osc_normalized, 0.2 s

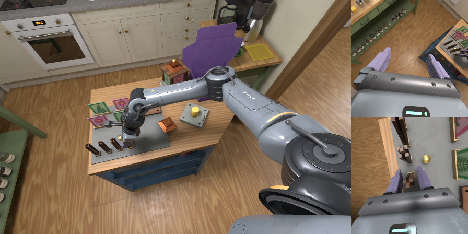R 569 -150 91, 27 32 -91, 76 -65 0, 40. L 429 400 488, 64 -4 -77, -8 -100 -2, 94. Base. Head -54 59. Camera 200 -55 804, 30 -42 -86, -81 -59 0

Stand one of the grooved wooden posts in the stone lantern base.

[0.001, 0.001, -0.002, 0.000, 0.000, 0.000, 0.80, 0.000, 0.000, 0.000, 0.000, 0.000, 0.000, -1.00, 0.000, 0.000, 0.000, 0.000, 0.000]
